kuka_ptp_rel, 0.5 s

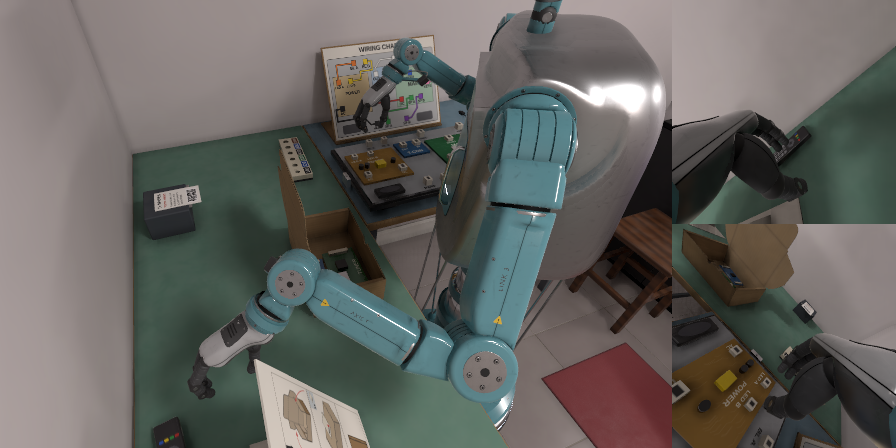R joints 4 40 10 128 63 -87 -22, 381 -291 154, 0 0 -100, 71 71 0, 40, tips 15 20 124, 21 74 125, 4 75 125. L joints 1 37 15 114 7 -84 44, 419 519 113, 3 11 -99, -68 -72 -10, 56, tips 15 -11 124, 21 -82 126, 4 -82 125. Torso joints 330. Base. Camera 172 764 728, 21 -71 -67, -95 -30 1

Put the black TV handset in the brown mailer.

R: PTP_REL {A1 -0.06, A2 0.00, A3 0.06, A4 0.03, A5 0.02, A6 0.01, A7 -0.02}
R: GRIP(40.0)
L: PTP_REL {A1 16.70, A2 2.48, A3 -13.26, A4 -26.71, A5 -7.90, A6 6.84, A7 -5.20}
L: GRIP(56.3)
